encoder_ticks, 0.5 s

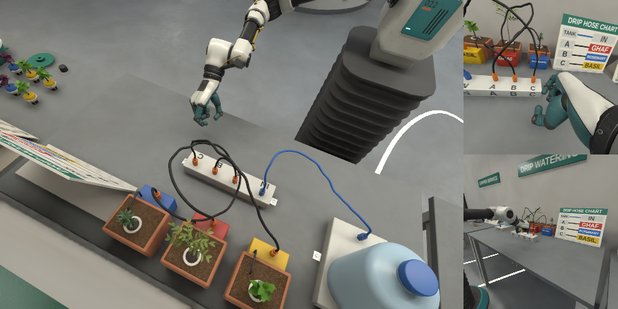R joints -8 64 99 62 -33 38, 484 -476 109, 27 40 -88, 93 -36 12, 16, tips 17 25 107, 17 69 107, 6 43 74, -10 40 66, -21 39 59. Torso joints 365. Base. Camera 925 -255 681, -53 -16 -83, -41 91 9
1954,2776,3173,2753,1669,2475,16,17,25,107,17,69,107,6,43,74,-10,40,66,-21,39,59,365,0,0,2048

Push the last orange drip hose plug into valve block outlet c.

done
